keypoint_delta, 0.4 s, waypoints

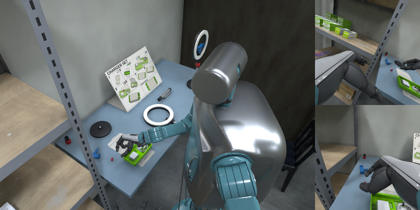R -200 925 679, -53 77 -36, -69 -14 71, 13, tips 15 27 124, 15 67 125, 6 43 75. L -118 911 414, -8 49 87, 100 -1 10, 96, tips 15 12 123, 21 -106 124, 4 -106 125. Base. Camera 1037, -1 67 74, 100 1 0

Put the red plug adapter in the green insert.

R500500499503501497497499504t500500500i500500500m500500500 L499500499t500500500i500500500m500500500 B511578377
